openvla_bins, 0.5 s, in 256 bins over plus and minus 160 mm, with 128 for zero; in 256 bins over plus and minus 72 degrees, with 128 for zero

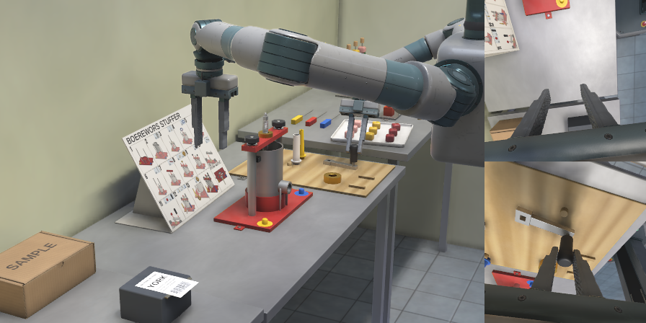R 374 -41 2643, -17 97 -17, 94 11 -32, 27. L -76 -48 1912, 0 95 32, 89 15 -43, 57. Camera 884, 0 -95 -32

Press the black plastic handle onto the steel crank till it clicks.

128 137 131 128 128 128 35 128 128 128 128 128 128 113
